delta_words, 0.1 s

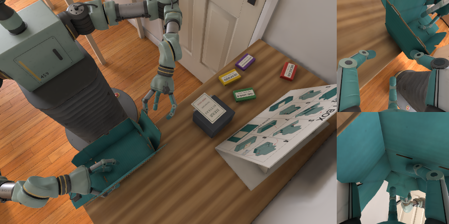R -257 764 124, 74 60 32, -31 -11 94, 72, tips 0 -45 147, 35 20 145, -39 22 147. L -99 737 350, -27 67 -69, -72 -62 -32, 87, tips 0 52 146, 44 -25 146, -44 -26 146. Base. Camera 804, -7 90 43, 100 7 0

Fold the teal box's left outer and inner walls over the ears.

R left 1 down 18 away 1 tipnear 1 ccw 1 open 32t500503500i552505491m500500500 L left 18 down 3 near 6 ccw 5 tipleft 12 open 6t500505500i502499500m498499500 B500500500
